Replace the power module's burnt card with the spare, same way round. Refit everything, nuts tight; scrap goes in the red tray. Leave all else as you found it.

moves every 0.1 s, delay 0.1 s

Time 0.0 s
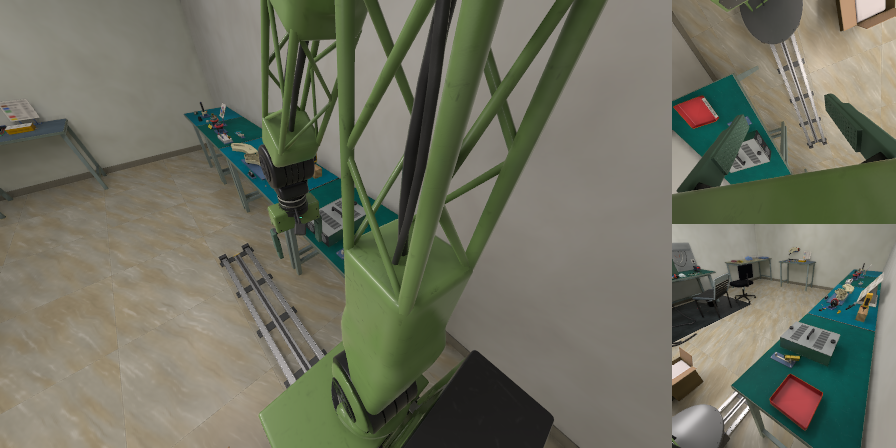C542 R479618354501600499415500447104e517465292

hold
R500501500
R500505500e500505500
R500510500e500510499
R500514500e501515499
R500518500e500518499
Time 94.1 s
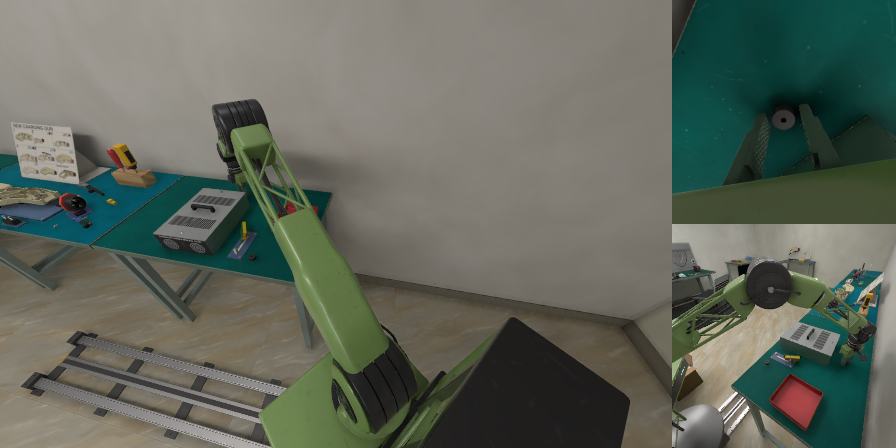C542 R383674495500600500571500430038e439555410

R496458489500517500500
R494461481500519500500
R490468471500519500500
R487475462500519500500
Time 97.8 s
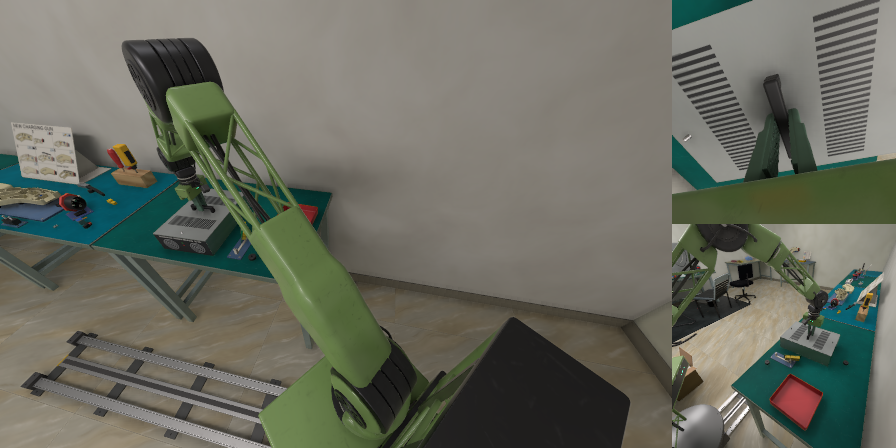C542 R362654437500600500482500402013e430523373

R500494500
R498488500
R490482502
R478481504
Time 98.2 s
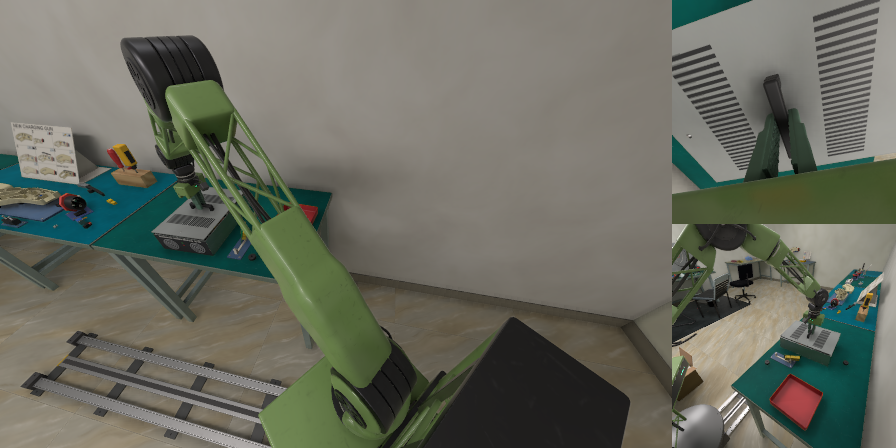C542 R361650438500600500482500402013e430522372

R463486506
R452491508
R446496509
R445497509501500501500
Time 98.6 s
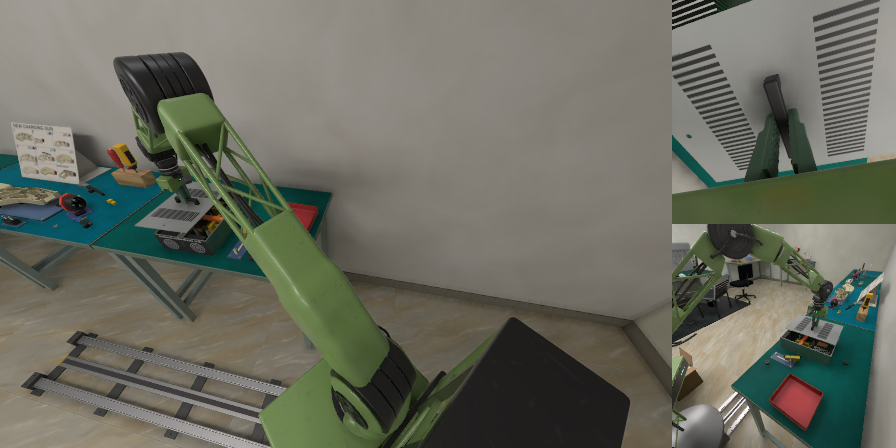C542 R342646441501600499482499402013e420531373

R445498509
R446499509
R446501509
R447505509
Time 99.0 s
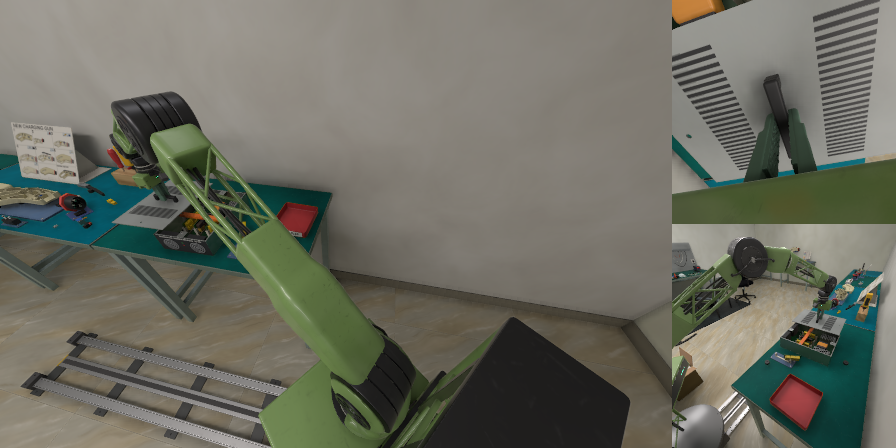C542 R318645445500600500482500402013e405550376

R453518508
R462532507
R477543505
R489546502
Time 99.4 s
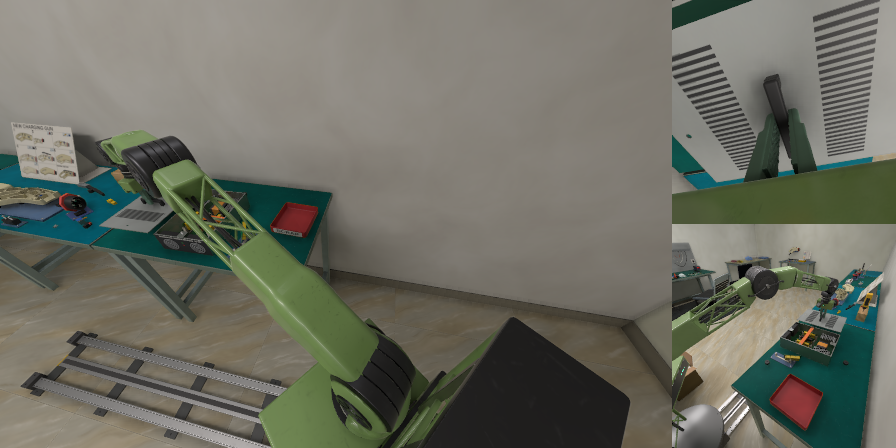C542 R302658447500600500482500402013e394574379

R497539500
R500531500
R501522500
R501514500
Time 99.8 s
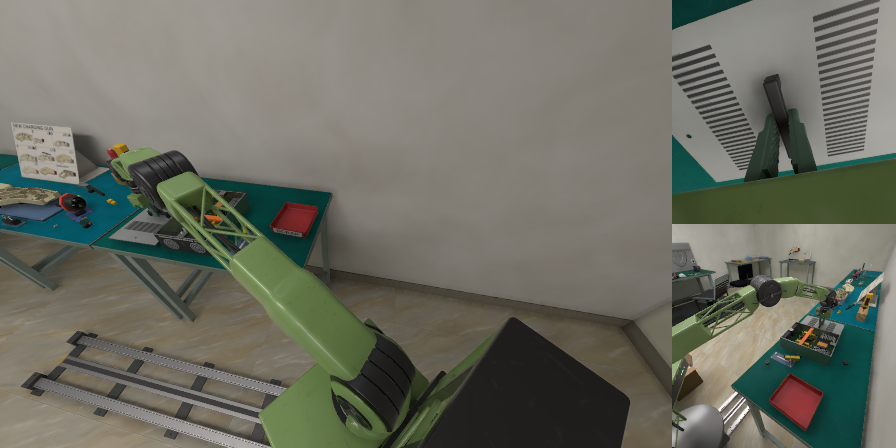C542 R301672448500600500482500402013e392580380

R500506499
R500503500500500500519
hold
hold
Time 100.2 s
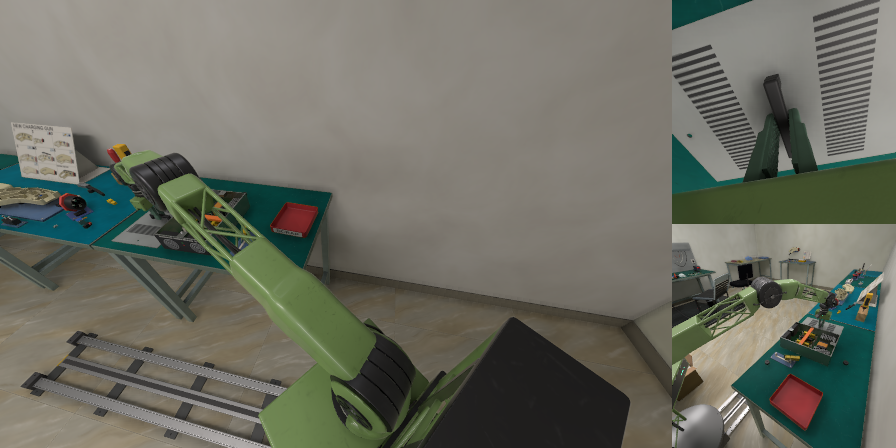C542 R301675448500600500482500402018e391582381

hold
hold
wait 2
R500495500
R500487500
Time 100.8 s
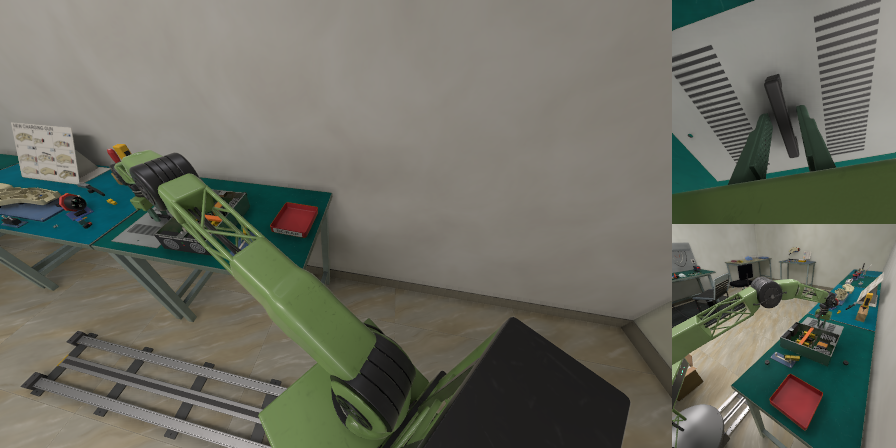C542 R301675448500600500482500402032e391582381

R501476499
R504467498
R515462496
R527465493
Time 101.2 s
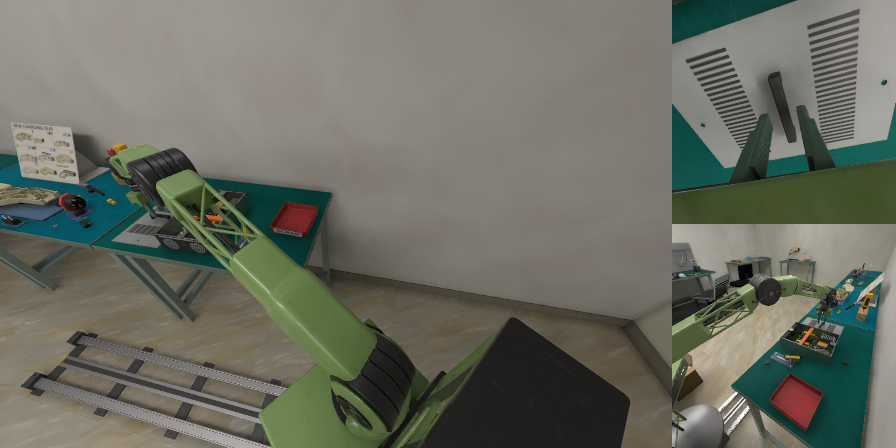C542 R302666447500600500482500402032e393576380

R538473490
R545484488
R549491487
R550494487
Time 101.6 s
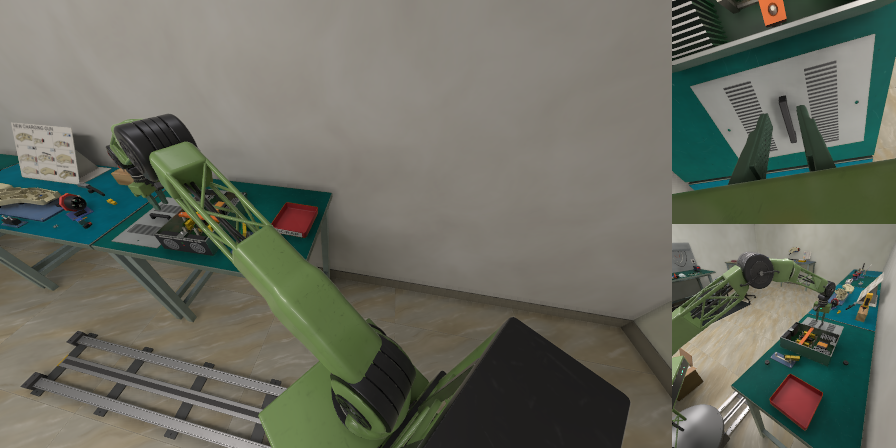C542 R320654443499600501482500402032e407547375

R549495486
R549496486
R549495487
R547495488
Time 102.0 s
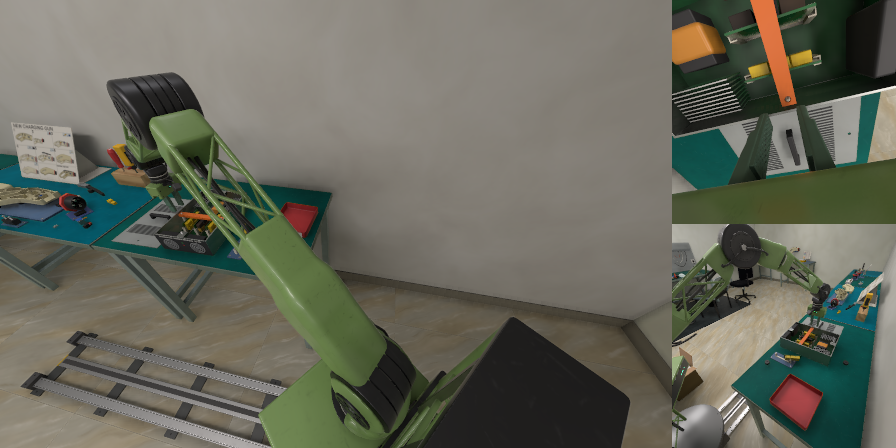C542 R338652437499600501482501402032e417534372

R541496488
R535497490
R526498493
R518498495
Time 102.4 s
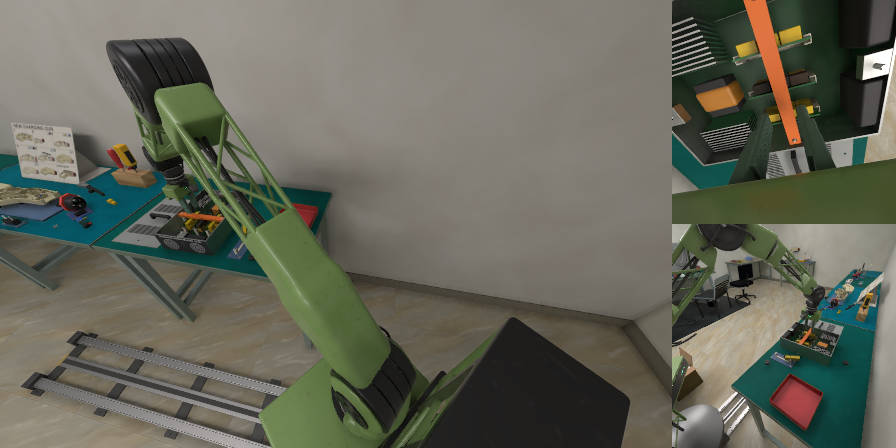C542 R356651432499600501482500402032e427521369

R509499497
hold
hold
R500500501
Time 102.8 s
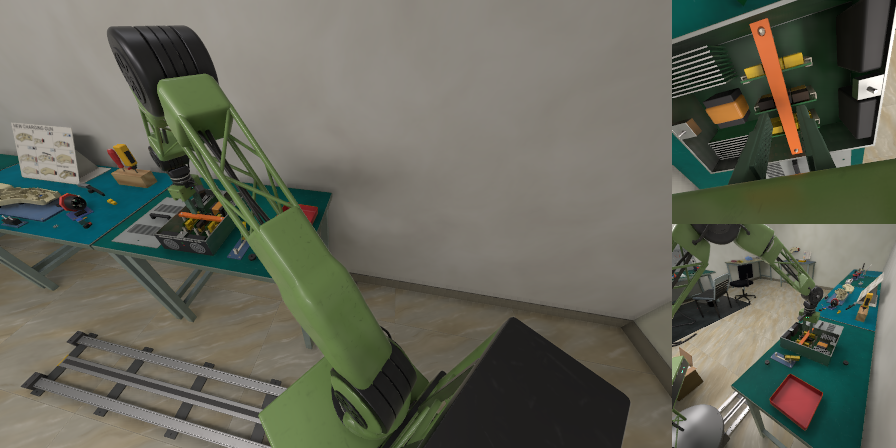C542 R361650431499600500482500402032e430518368

hold
R500500500
hold
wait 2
R500505500
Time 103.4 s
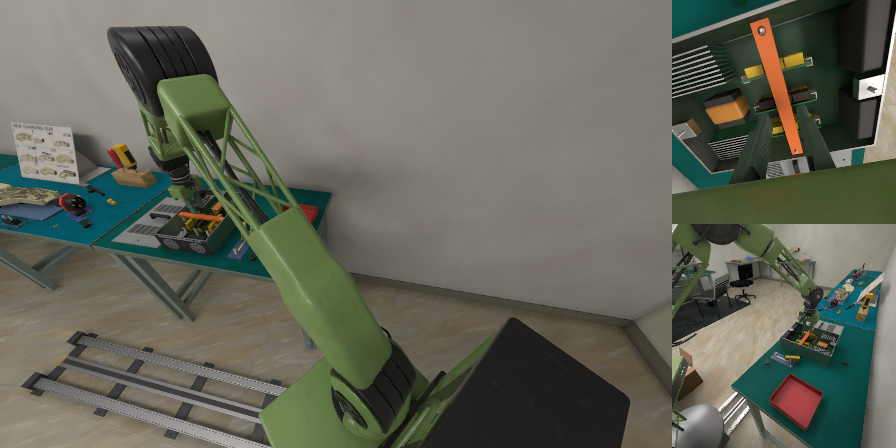C542 R361650431500600500482500402032e430518368

R500511500
R500518500
R500521500
R500518500
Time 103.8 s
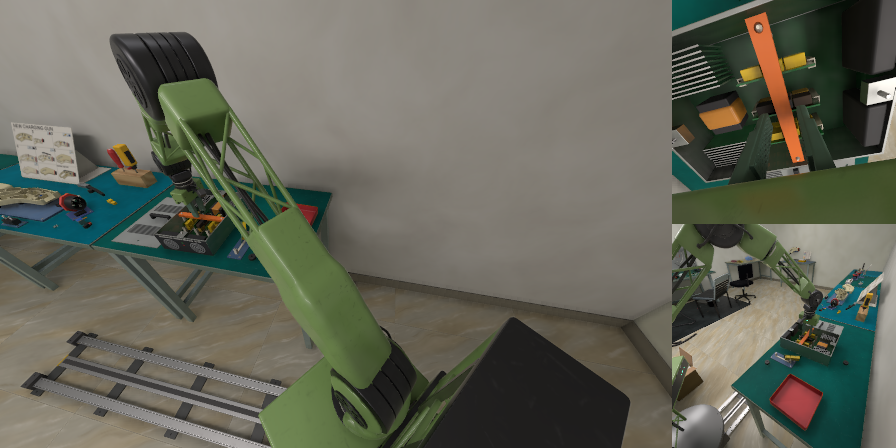C542 R361657431500600500482500402032e428522370

R500512500
R500505500
R500502500
R500500500500500500479
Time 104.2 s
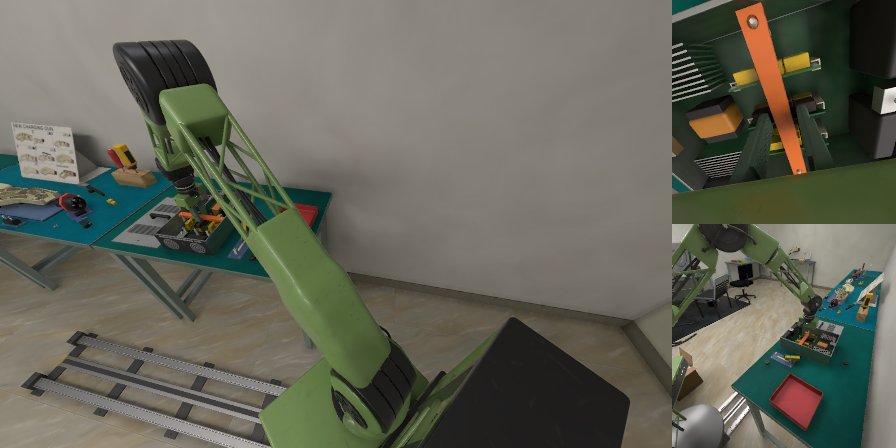C542 R361660431500600500482500402032e427523371

hold
hold
hold
hold
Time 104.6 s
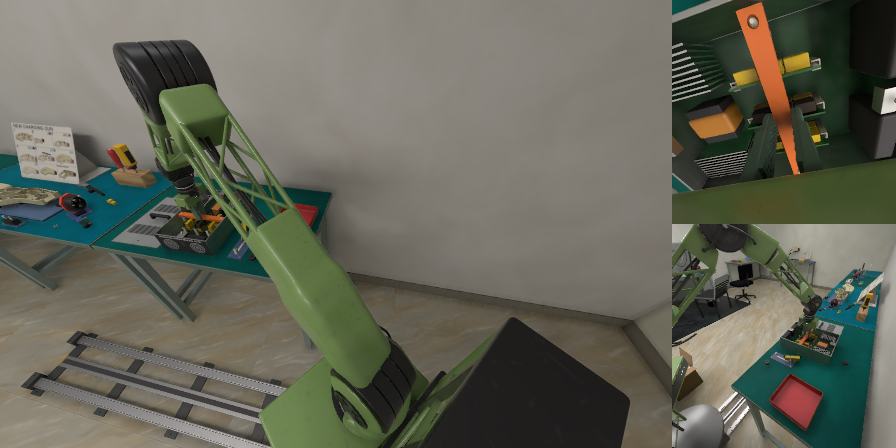C542 R361660431500600500482500402019e427523371

hold
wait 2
R500494500
R499488500
R491482500
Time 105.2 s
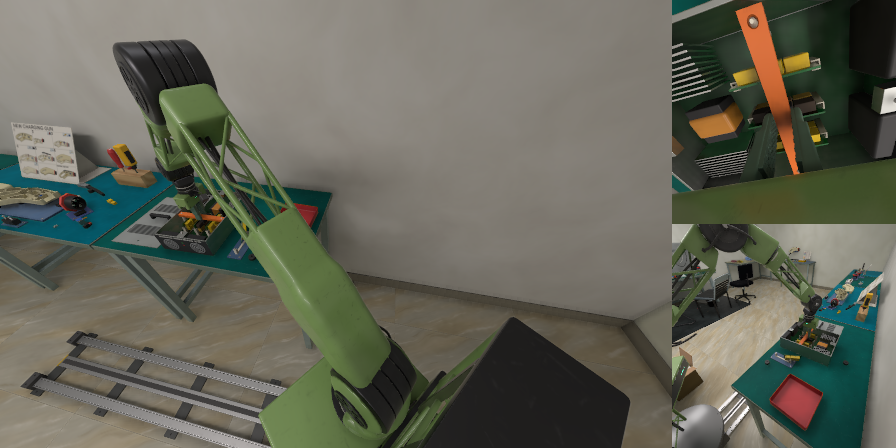C542 R361658431500600500482500402019e428522370

R480481500
R464487499
R452495499
R446501500
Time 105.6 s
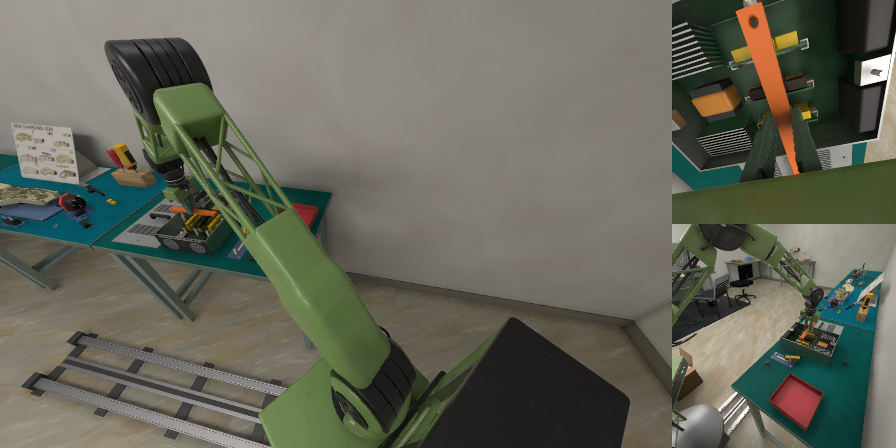C542 R353652431500600500482500402019e424523368

R446500499
R446500499
R446501499
R446501500
